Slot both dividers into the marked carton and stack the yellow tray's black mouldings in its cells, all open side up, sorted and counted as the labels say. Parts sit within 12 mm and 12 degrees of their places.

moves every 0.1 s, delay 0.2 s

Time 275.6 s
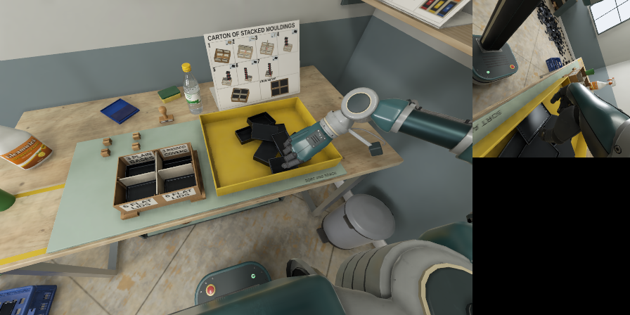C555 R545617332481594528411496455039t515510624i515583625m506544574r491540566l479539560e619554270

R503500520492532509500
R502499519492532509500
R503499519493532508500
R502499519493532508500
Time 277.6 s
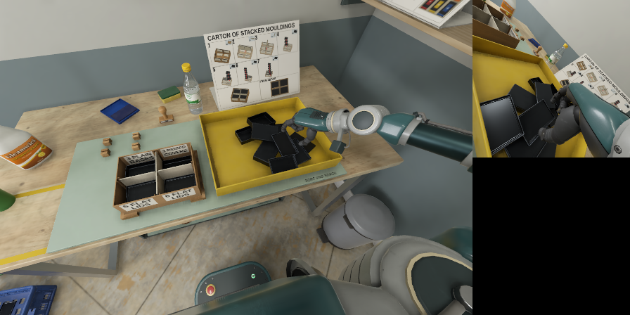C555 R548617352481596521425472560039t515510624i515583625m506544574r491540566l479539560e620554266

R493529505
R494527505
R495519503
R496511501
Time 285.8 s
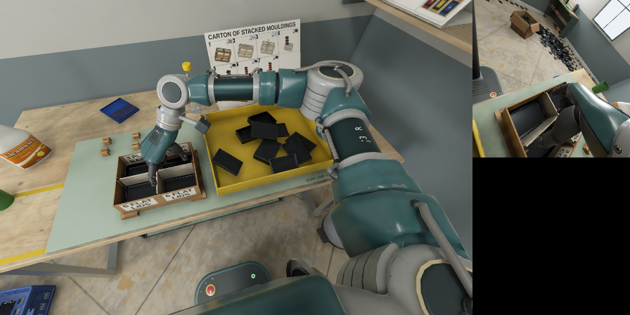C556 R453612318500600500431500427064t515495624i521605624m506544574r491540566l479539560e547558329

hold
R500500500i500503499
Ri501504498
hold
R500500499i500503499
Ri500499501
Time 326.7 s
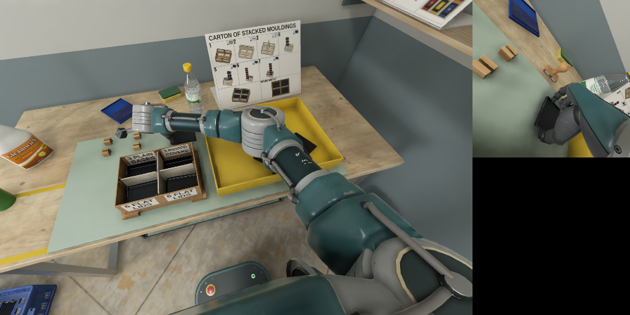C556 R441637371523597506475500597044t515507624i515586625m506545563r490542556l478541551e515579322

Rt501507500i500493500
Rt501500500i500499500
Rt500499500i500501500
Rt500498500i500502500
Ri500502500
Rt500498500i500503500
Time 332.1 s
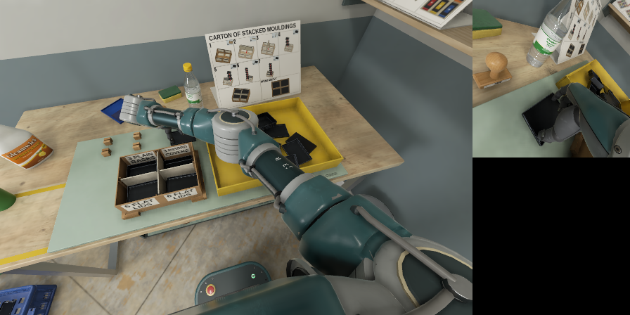C556 R447638372499600500575501566052t512502626i514593625m506543574r490541566l479539559e500576316

Ri500503500
Rt498488496i500505499
R500500498t499492497i500508499
Rt501496499
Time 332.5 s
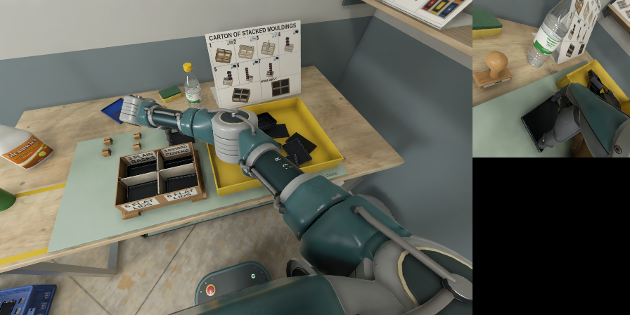C556 R447638372500600500575500566056t508495624i514589626m506543574r490541566l479539559e500576316

Rt503497500i501508499
Rt504497500i501508499
Rt501497499i500501500
Rt501497499i498506499
Rt502497499i497508498
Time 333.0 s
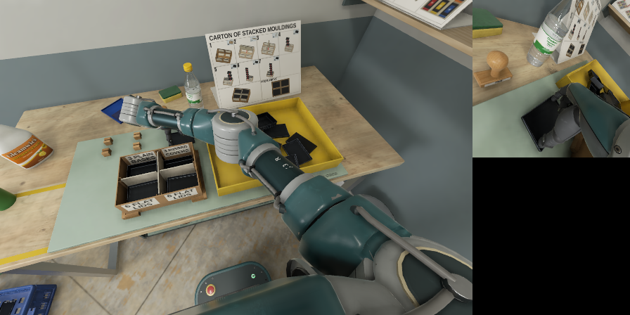C556 R447638372500600500575500566056t509497624i515591626m506543574r490541566l479539559e500576316

Rt503497499i496508498
Rt503495499i497508498
Rt504493499i499508498
Rt504494500i501508499
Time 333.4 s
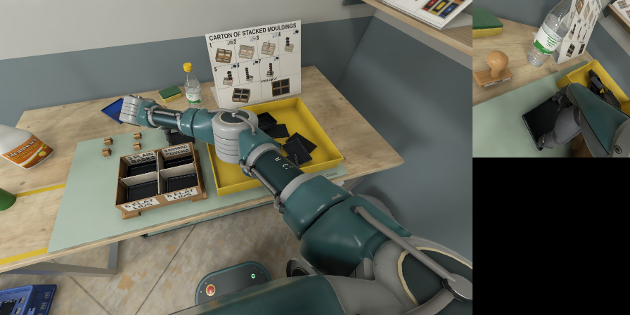C556 R447638372500600500575500566056t510498624i512593625m506543574r490541566l479539559e500576316

hold
hold
hold
hold
R500497499
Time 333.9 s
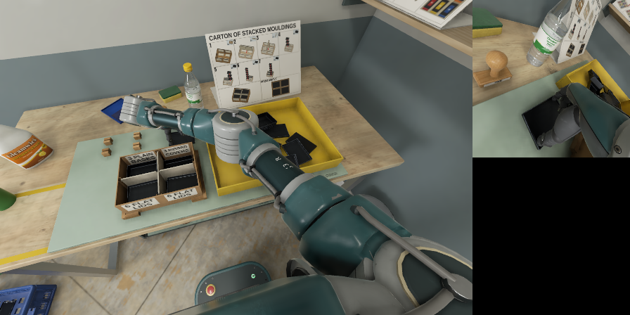C556 R447638372499600500575501566055t512498625i513593626m506543574r490541566l479539559e500576316

R500494499
R500494499
hold
hold
hold
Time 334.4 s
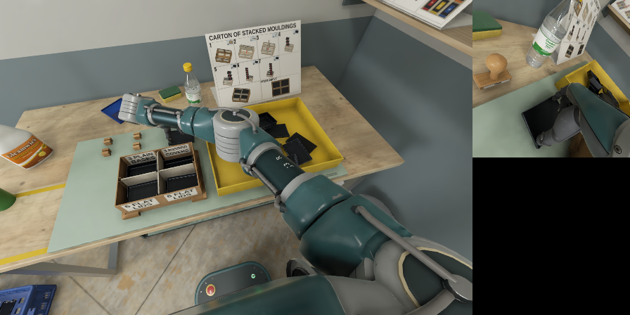C556 R447636372500600500575500566055t514498625i513594626m506543574r490541566l479539559e500576317

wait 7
R501484499500493500500
R501469499500484500500
R502461500500474500500e535481520
R501466499500468500500e537480519
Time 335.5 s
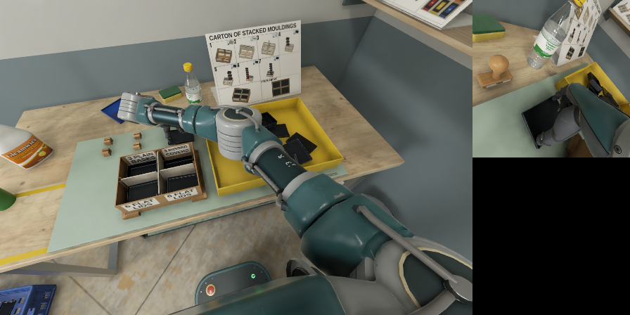C556 R447631372500600500568500573055t514498625i513594626m506543574r490541566l479539559e505574319

R500468500500464500500e538480517
R500470499500463500500
R500472496499463500500
R501476492500463500500
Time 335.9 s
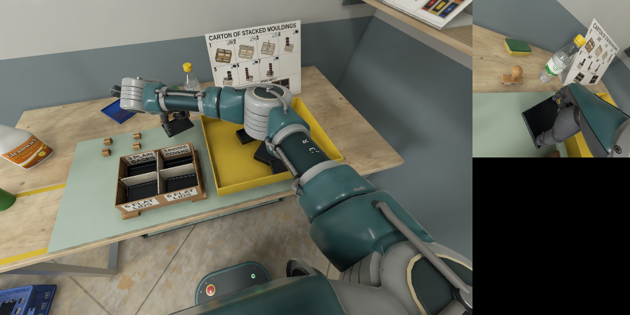C556 R447617372500600500527500596055t514498625i513594626m506543574r490541566l479539559e521566326

R502482486500463500500
R503488480500463500500e536493504
R503494474500463500500
R504498471500463500500
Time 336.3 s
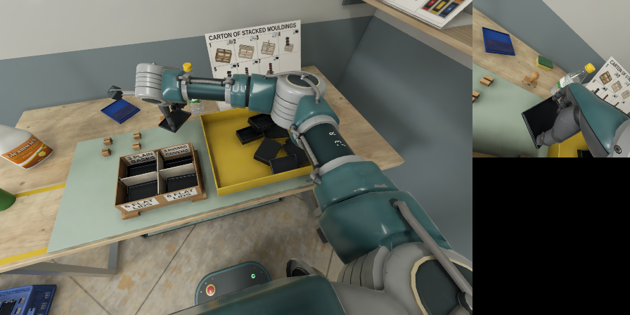C556 R448609365500600500470500595055t514498625i513594626m506543574r490541566l479539559e536562329

R504500469499463500500
R504500468499463499500
R504500468499463499500
R504501468499463500500e521500497
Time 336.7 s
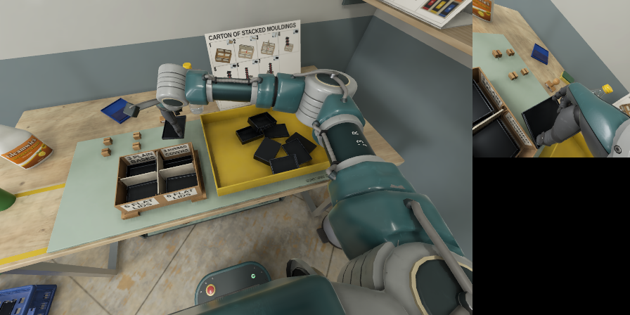C556 R449609353500600500426500567055t514498625i513594626m506543574r490541566l479539559e548562328

R504501469499463500500
R504500469500463500500
R504500469499463500500
R504500468499463500500
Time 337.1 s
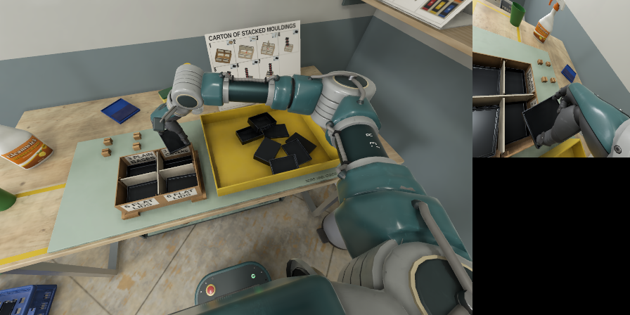C556 R451609341500600501403500522055t514498625i513594626m506543574r490541566l479539559e555563327

R505501468499463499500
R505501468499462499500
R504501468499462499500
R503502469499463500500
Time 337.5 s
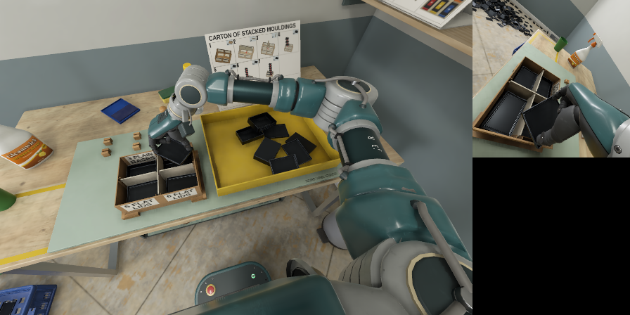C556 R453609330500600500403500477055t514498625i513594626m506543574r490541566l479539559e555566327

R503508472499463499500e483509501
R503514478500466499500e481509501
R501512487500478500500
hold
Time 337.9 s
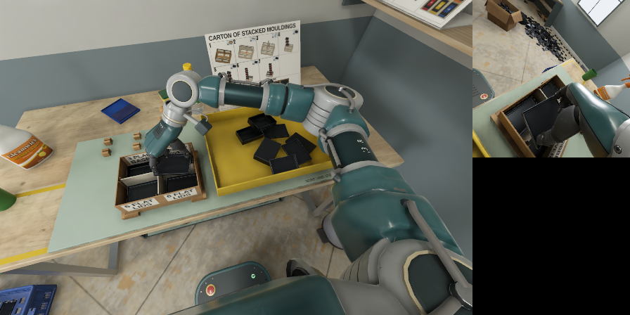C556 R455613319500600500429500430055t514498625i513594626m506543574r490541566l479539559e549569327

hold
R500499498500500499500
hold
hold
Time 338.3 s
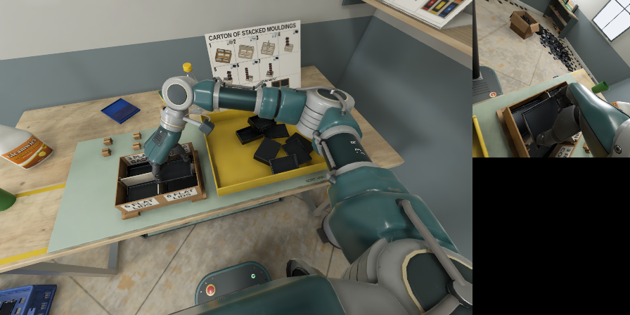C556 R455614318499600500431499427055t514498625i513594626m506543574r490541566l479539559e548570327

R500503496
R501505493500499500500
R502507490
R502506491500499500500
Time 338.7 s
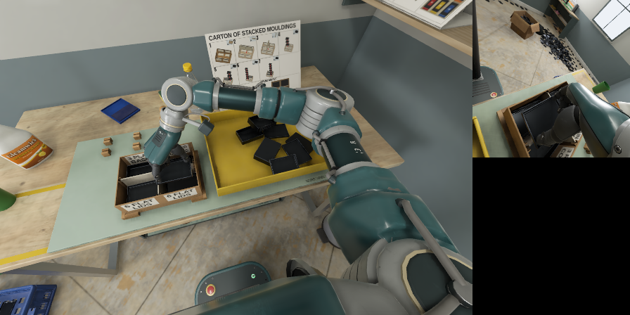C556 R455615317500600499432499427055t514498625i513594626m506543574r490541566l479539559e548571327

R502504493500499500500
hold
hold
R499500499
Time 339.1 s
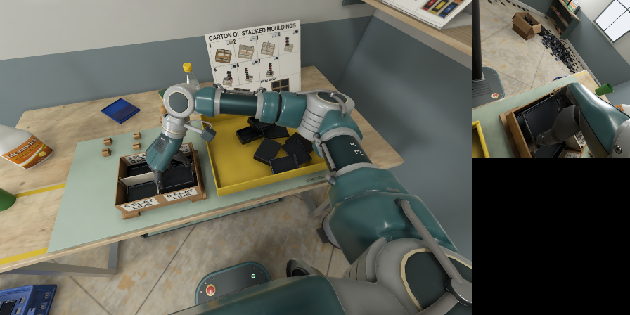C556 R456616315500600499433499426055t514498625i513594626m506543574r490541566l479539559e549572327

hold
hold
hold
R498500499
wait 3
R500509499
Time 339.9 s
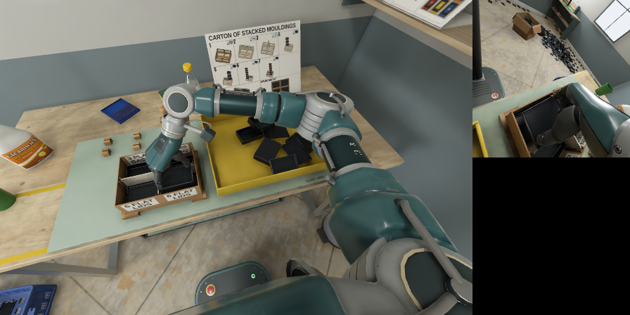C556 R456616315500600499433499426055t514498625i513594626m506543574r490541566l479539559e549572327

R501519499
R501528499
R500529499
R499524499
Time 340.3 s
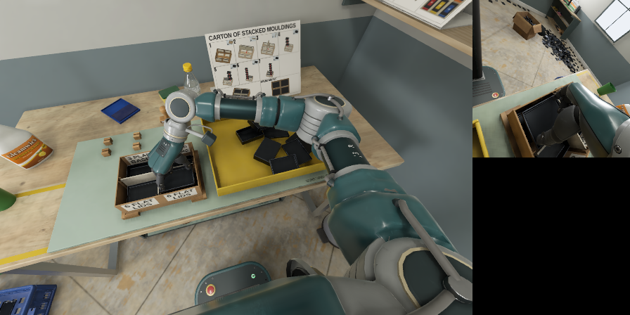C556 R456624315500600499433499426055t514498625i513594626m506543574r490541566l479539559e549576326

R499515499
hold
Re500497501
R500500499
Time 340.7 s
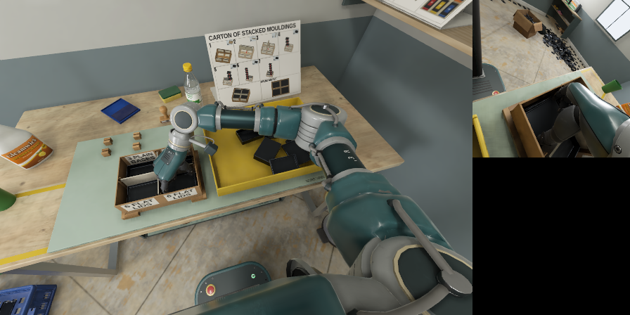C556 R456630315500600499433499426055t514498625i513594626m506543574r490541566l479539559e549579325

hold
hold
Rt501502499i502497499
Rt501508499i502492499
R499499499t501509500i502490500
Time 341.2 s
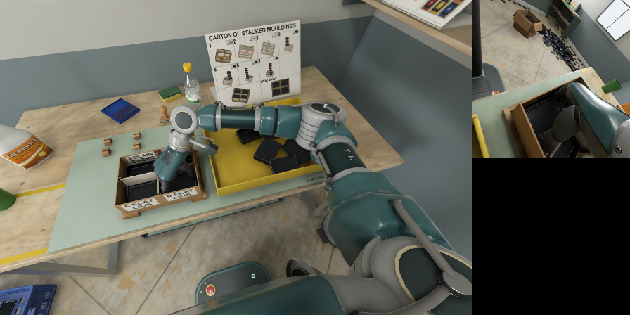C556 R456630315500600499433499426054t514499625i514593625m506543574r490541566l479539559e549578325

R499497499t500510500i500494500
R499491499t500504500i500497500
R500483498500501500500t500503500
R500469499500505500500t501504500i501492500m500500499
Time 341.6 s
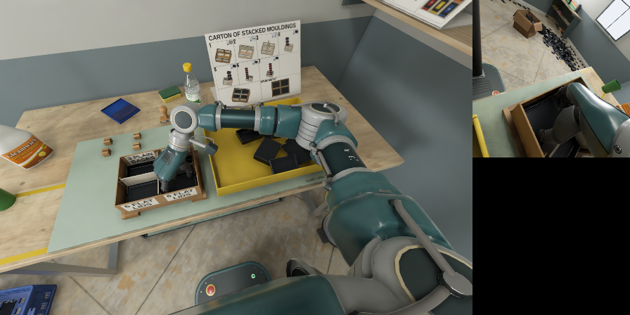C556 R456629315500600499433499426040t515509625i515584625m506543574r490541566l479539559e549578325

R500459500500512500500t501517498i502481498m500500497r500500497l500500498
R506460506499523501500t500500499i500499500m500501500r500499500l500499500
R514469513498532501500t499496500i499507501m500500501r500500501l500500501e536481497
R524483523498536501500t499491501i499512501e546484492
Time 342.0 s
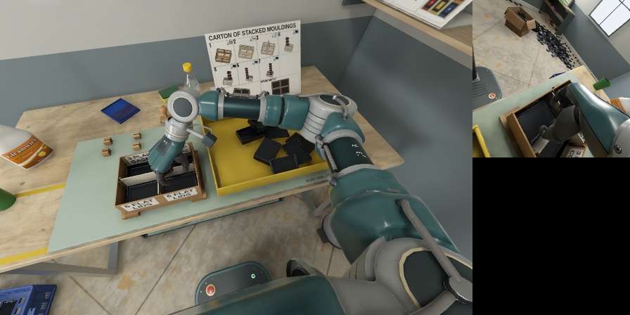C556 R458613317499600499418498443028t515517624i516575625m506544573r490540565l479539559e554572326

R530492530498537501500
R534499533498537500500
R535499534498537500500
R536500534497537500500
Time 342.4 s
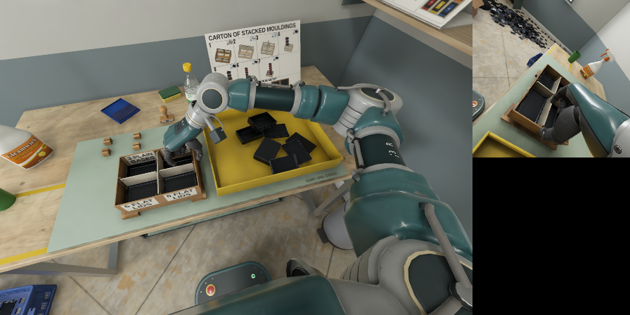C556 R468610327497600497401497485038t515510625i515583625m506543574r490540567l479539560e572566322

R536500534497538500500
R535500534497538499500e530492483
R535500534497537499500e524492485
R535499535497537499500e519494487
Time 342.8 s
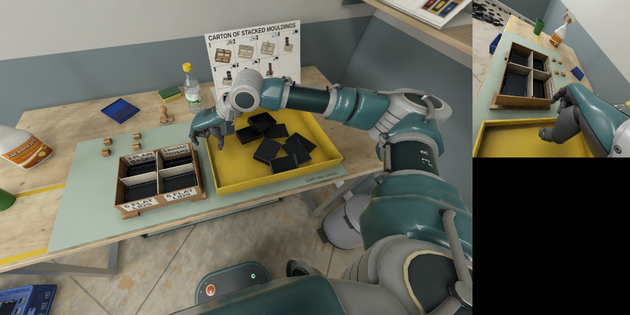C556 R482610341495600494407498536038t515510625i515583625m506543574r490540567l479539560e586564314

R535499534497537499500e515496489
R535499534497537498500
R535499534497537498500
R535499534497538498500
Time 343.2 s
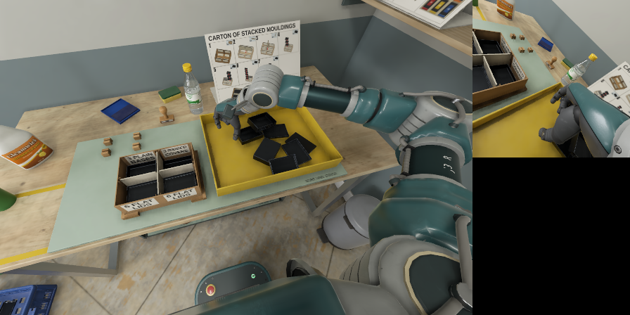C556 R497610355493599492437502577038t515510625i515583625m506543574r490540567l479539560e592562310

R535499534496538498500
R535500534496537497500
R535500534496537497500e492496507
R534499534496537497500e488495510
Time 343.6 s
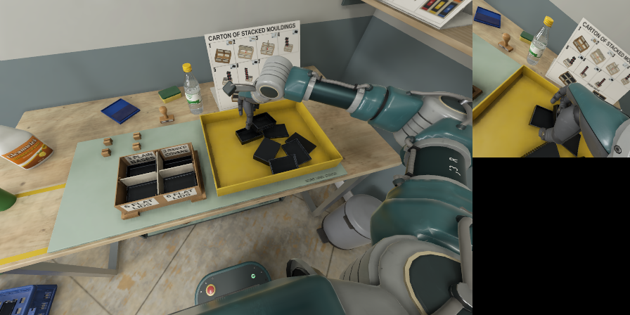C556 R511610369491599490484508598038t515510625i515583625m506543574r490540567l479539560e592562310

R534500533495536497500e486497511
R529507528495534497500e483502512
R523514522496531497500e482504512
R513512512498520497500
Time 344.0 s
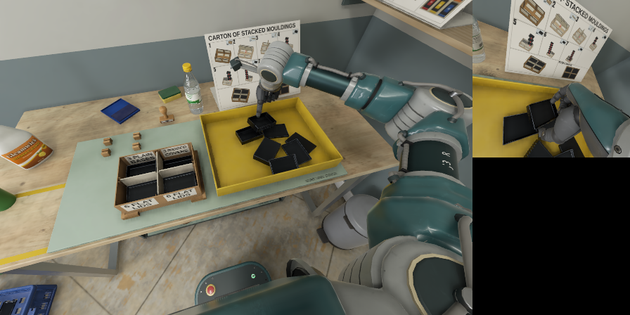C556 R525611383489599488534515593038t515510625i515583625m506543574r490540567l479539560e587561314

hold
hold
hold
R499500499
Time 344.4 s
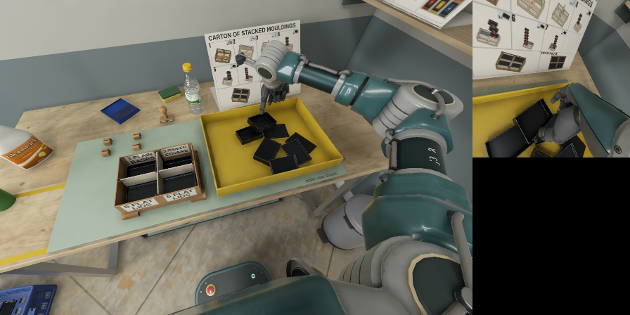C556 R529614386489599488550516585038t515510625i515583625m506543574r490540567l479539560e584561316

R498506498501499500500
R498517496503499501500
R498526494505499501500
R498529495505500500500
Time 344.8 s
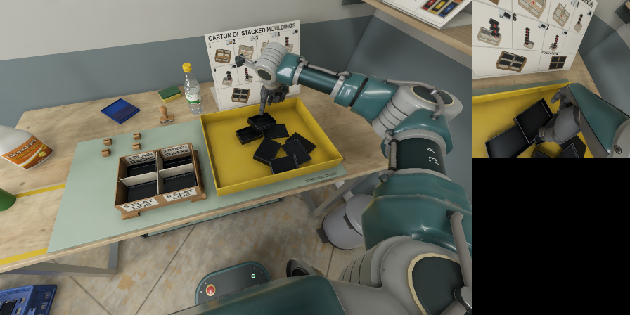C556 R529617386489599490549514586038t515510625i515583625m506543574r490540567l479539560e585563315

R497528496504500500500
R496527497
R497523497
R498515498
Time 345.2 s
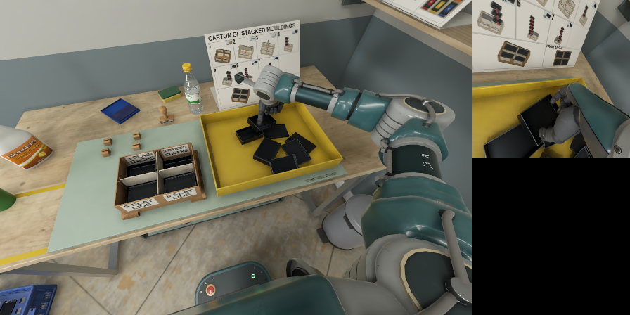C556 R528629385489599495549510587038t515510625i515583625m506543574r490540567l479539560e585568314

R498508498
hold
Rt501501500
hold
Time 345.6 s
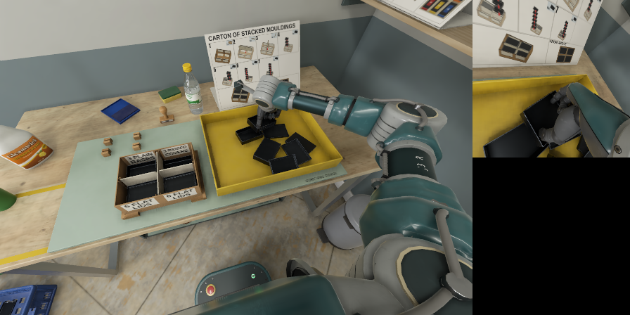C555 R527632385488599495549510587039t514510625i515583625m506543574r490540567l479539560e584570314

hold
R499503498
R499501498t502501500
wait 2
Rt501489501i499506500
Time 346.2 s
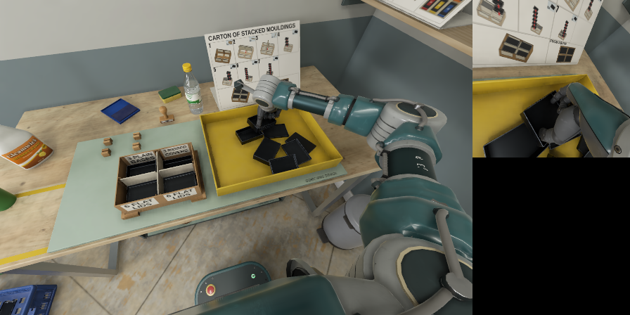C556 R527632385488599495549511587039t515510624i515583625m506543574r490540567l479539560e585570314

Rt500490501i499511499
Rt499490501i498511499
R500501498t497487498i498511498
Rt497484496i498511498
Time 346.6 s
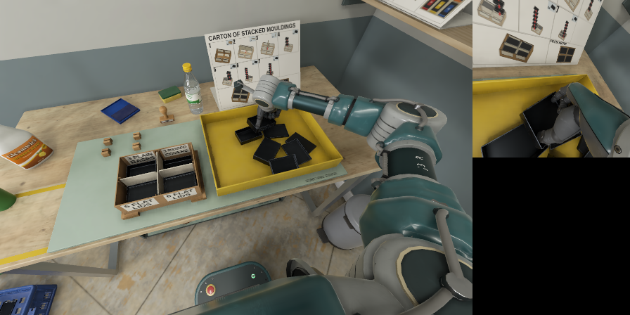C556 R527632385488599495549510587052t515501625i514591625m506543574r490540567l479539560e585570314

Rt496479494
Rt498482495i500511498
hold
hold
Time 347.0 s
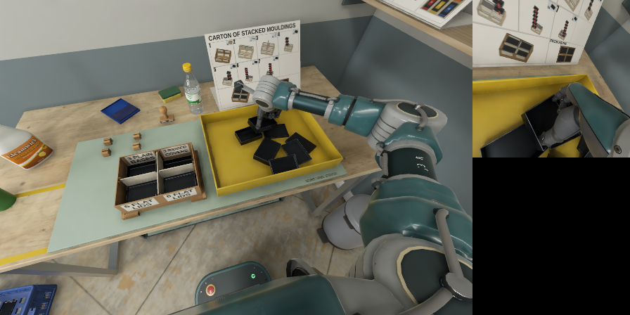C556 R527632384488599495549510586055t511496625i513590625m506543574r490540567l479539560e585570314

hold
R499492499e501493501
R500483499501498500500
R500467500502491500500
R500458499502482500500
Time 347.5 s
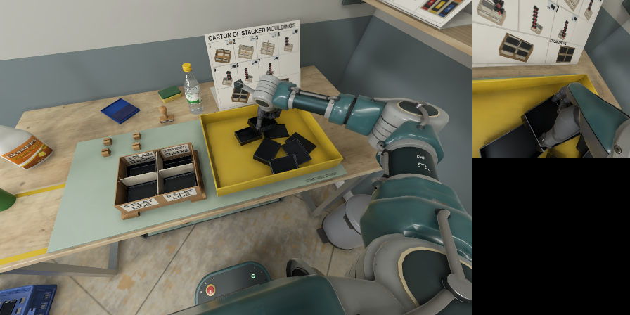C556 R527629384488599495548510587055t511496625i513590625m506543574r490540567l479539560e585567314

R496454498503473500500
R493458495504467500500
R484469489504464500500
R476479484504464500500
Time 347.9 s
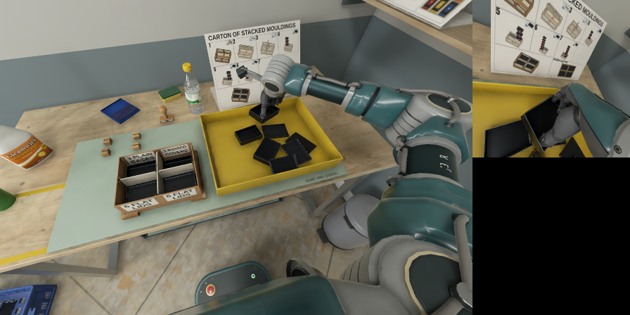C556 R526613384490599495517506598055t511496625i513590625m506543574r490540567l479539560e592561310

R467490478503464500500e505497496
R462496475503464500500e502496499
R459500473503464500500
R458500472503464500500
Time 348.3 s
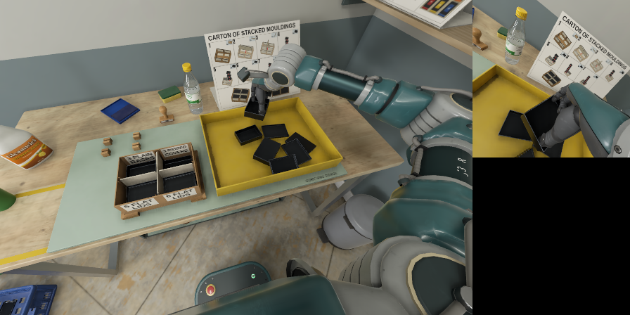C556 R515608376493600496467501594055t511496625i513590625m506543574r490540567l479539560e594559308

R458499472503464500500
R459500472502464500500
R459500473502464500500
R459500473502464500500
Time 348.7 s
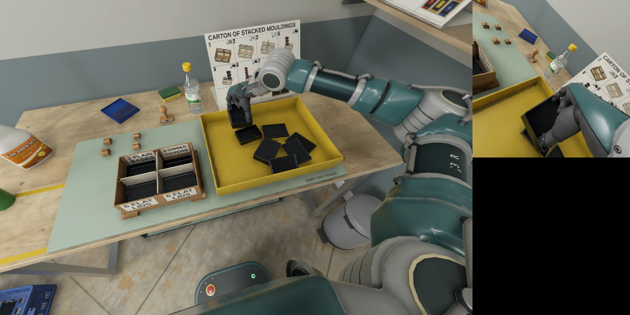C556 R498607366494600497426498567055t511496625i513590625m506543574r490540567l479539560e590560311

R459500472502464500500
R459500472502464500500
R459500472502464499500
R459499472502464499500e461505518
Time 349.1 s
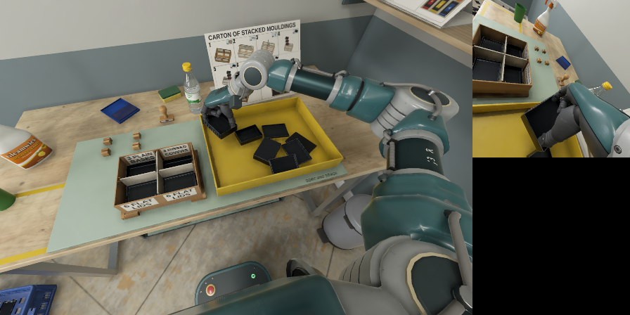C556 R482607355496600498403496523055t511496625i513590625m506543574r490540567l479539560e580563318

R459499472502464499500e458503517
R459500473501464499500
R459500472501464499500
R460501473501465499500
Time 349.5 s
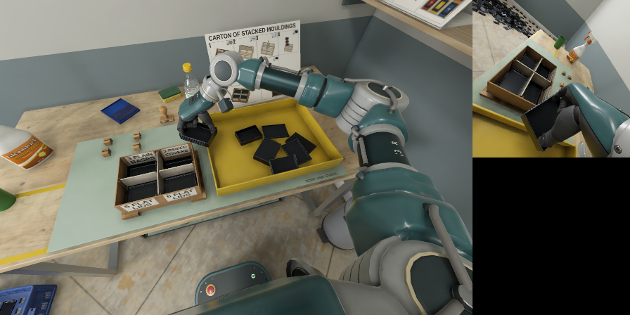C556 R464608344498600499406498467055t511496625i513590625m506543574r490540567l479539560e563565325

R464507475501466499500
R471513479501469499500
R483511487500480499500
hold
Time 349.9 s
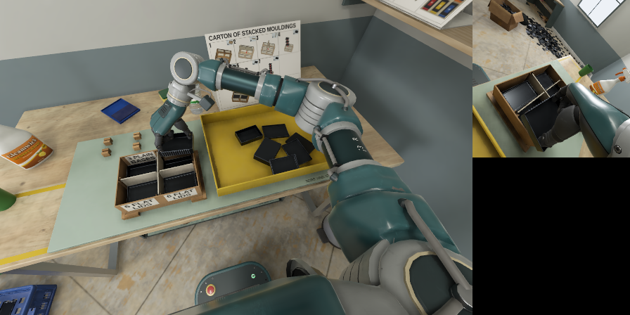C556 R451611335500600500430500429055t511496625i513590625m506543574r490540567l479539560e543568328

R500500499
hold
hold
R499504497501501500500
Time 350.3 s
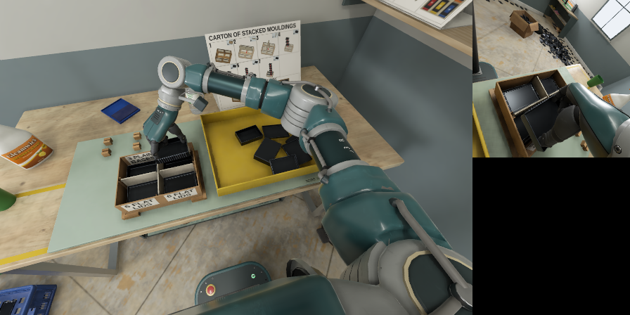C556 R451612334500600499432499427055t511496625i513590625m506543574r490540567l479539560e539569328

R500509495501502500500e503502500
R500512494501503500500e506503499
R500511495500503500500
R500507496
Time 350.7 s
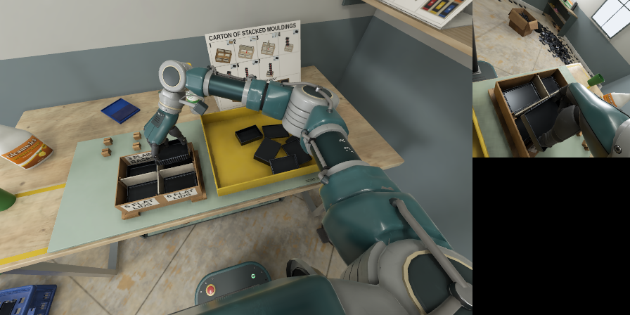C556 R451615333500600500430500429055t511496625i513590625m506543574r490540567l479539560e541570328

hold
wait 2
R499499500
R498499501
hold
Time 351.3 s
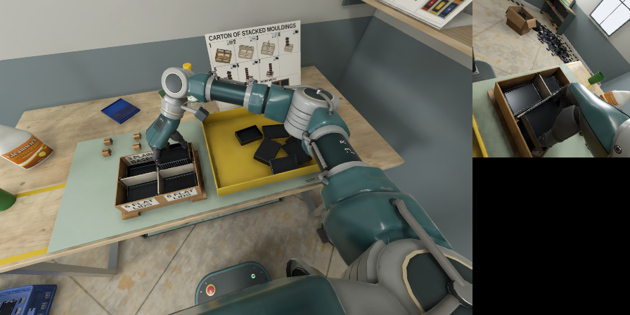C556 R451617333500600500429500430055t511496625i513590625m506543574r490540567l479539560e541571328

R498500500
R499502500
R499505500
R500513499
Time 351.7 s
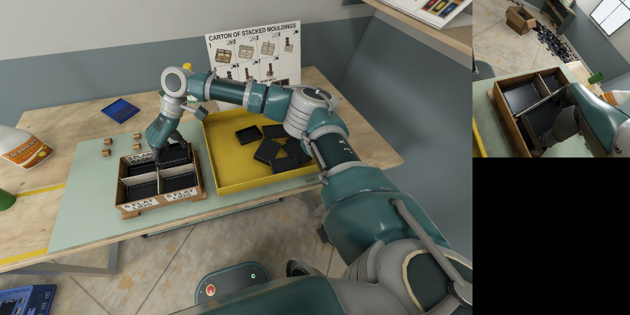C556 R450617333500600500429500430055t511496625i513590625m506543574r490540567l479539560e541571328

R500521498
R500527498
R499527499
R499521499
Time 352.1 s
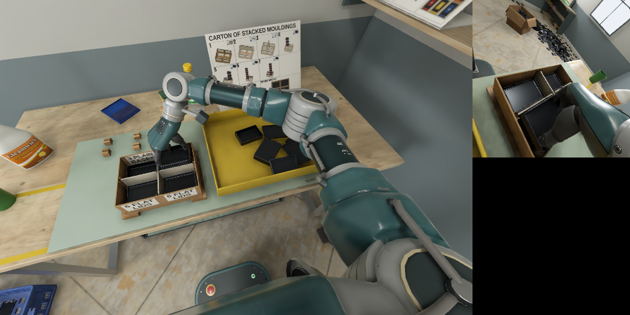C556 R450624333500600500429500430055t511496625i513590625m506543574r490540567l479539560e540575327

R500513499
hold
hold
hold
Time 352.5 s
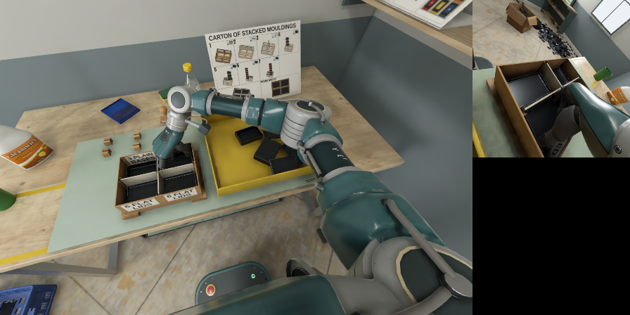C556 R450630334500600500429499430055t511496625i513590625m506543574r490540567l479539560e540578326

R499501499t504500500i502497500
R499500499t504506500i502495500
Rt503510500
R500497498t501510499i501494500
R499491498t500509499i500495500
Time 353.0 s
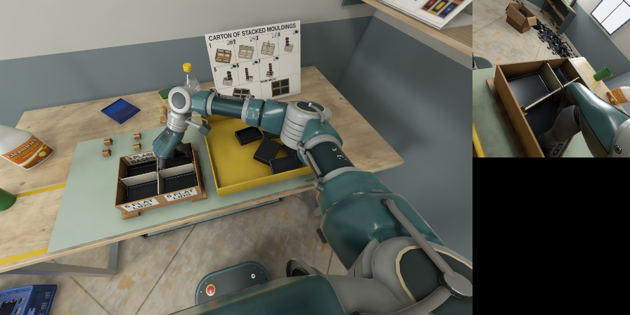C556 R450630334500600500429499430051t515499625i515586625m506543574r490540567l479539560e540578326

R499483499t500499500i500498500e500489503
R499471499t501513500i501483499m500500498r500500498l500500498e500483505
R502460500500499500500t500502500i500499500m500501500r500500499l500499500e503480505
R511459506t500503500m500500501e509481504
